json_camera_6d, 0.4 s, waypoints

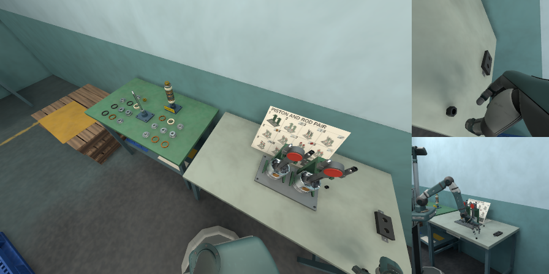R 704 556 556, 30 79 53, 76 -54 37, 18, tips 15 24 125, 15 70 126, 7 43 74. Base. Head 79 55. Camera 842, 0 -57 -82
{"arm": {"position": [0.704, 0.556, 0.556], "rotation": [-0.580, -0.290, 0.761, 0.757, -0.536, 0.373], "gripper": 0.018, "thumb": [0.015, 0.024, 0.125], "index": [0.015, 0.070, 0.126], "middle": [0.007, 0.043, 0.074]}, "base": [0.000, 0.000, 0.000], "head": [1.381, 0.961]}

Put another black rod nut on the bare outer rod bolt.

{"arm": {"position": [0.704, 0.558, 0.554], "rotation": [-0.314, -0.671, 0.671, 0.943, -0.300, 0.142], "gripper": 0.018, "thumb": [0.015, 0.023, 0.125], "index": [0.015, 0.070, 0.126], "middle": [0.007, 0.043, 0.074]}, "base": [0.000, 0.000, 0.000], "head": [1.380, 0.961]}
